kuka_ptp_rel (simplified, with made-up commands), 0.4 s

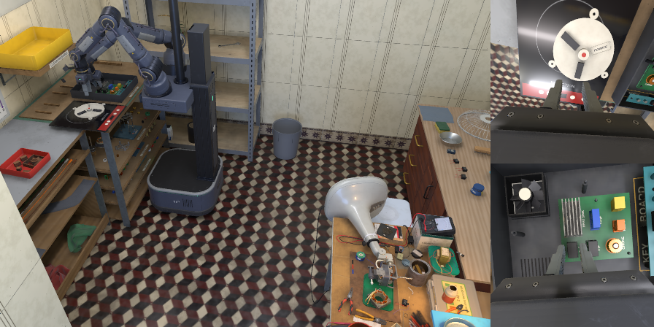R joints -50 80 -36 64 -1 67 124, 513 24 73, 0 -42 -91, -100 -1 0, 25. L joints -5 23 -16 108 -18 49 10, 423 284 173, -1 0 -100, 12 -99 0, 34. Torso joints 558. Base. Camera -831 2178 1316, 14 -77 -62, -98 -19 1

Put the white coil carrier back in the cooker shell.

R: PTP_REL {A1 -0.08, A2 -0.04, A3 -0.01, A4 0.12, A5 0.00, A6 -0.06, A7 0.05}
L: PTP_REL {A1 -1.20, A2 14.19, A3 -3.17, A4 -2.85, A5 4.32, A6 -11.33, A7 17.09}
L: GRIP(40.5)
